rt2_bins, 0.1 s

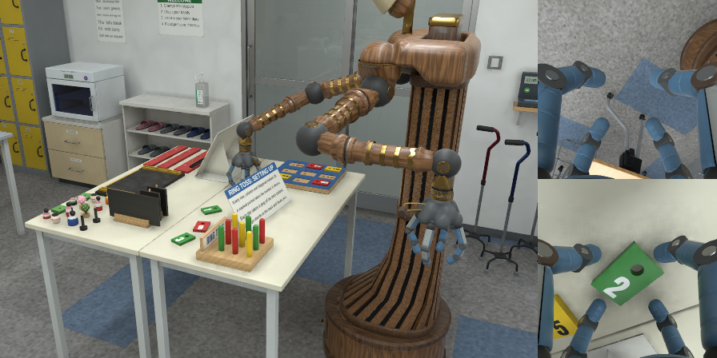R 749 18 785, 0 0 -100, 95 30 0, 93, tips 0 -55 179, 56 0 179, 0 57 179, -56 0 179. L -225 738 995, 0 0 -100, 97 -23 0, 80, tips 0 49 179, 49 0 179, 0 -50 179, -50 0 179. Base. Camera -314 2165 1755, 37 -85 -37, -92 -40 1

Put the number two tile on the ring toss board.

0 128 128 126 128 128 128 146 128 129 128 127 128 128 128 127 128 129 128 128 128 128 128 128 128 128 151 128 128 128 128 128 128 128 128 128 128 128 128 128 128 128
